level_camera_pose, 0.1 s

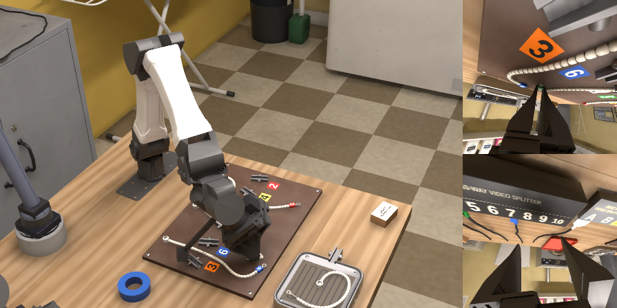R -322 789 538, 56 81 -19, 10 16 98, 75. L 17 876 890, 66 75 3, -5 0 100, 10. Camera 899, -2 58 82, 100 3 0
R420697385556581481510516598075 L504719473566575503495500600010

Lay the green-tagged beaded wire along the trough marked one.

L504719473566575504495499600025
